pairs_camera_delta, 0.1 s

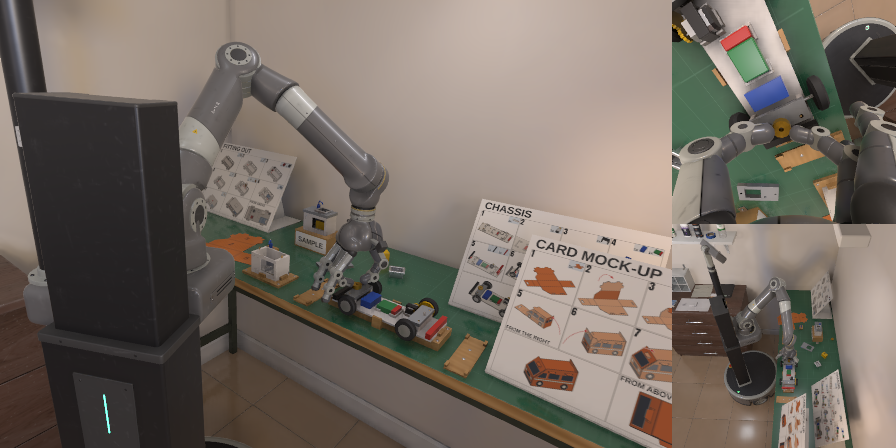R 50 151 1033, -7 94 33, -90 8 -42, 18, tips 0 -24 159, 30 95 176, 0 17 161, -30 95 176. Base. Camera 539, 7 -94 -33

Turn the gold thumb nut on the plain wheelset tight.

position x=+0 y=+0 z=+0 rotation rx=+0.0 ry=+0.0 rz=+0.1 grip=+11 thumb thumb_x=+0 thumb_y=-5 thumb_z=+0 index index_x=+0 index_y=+9 index_z=-4 middle middle_x=+0 middle_y=+8 middle_z=+0 ring ring_x=+0 ring_y=+8 ring_z=-4 | base forward=+0 left=+0 turn_left=+0.0
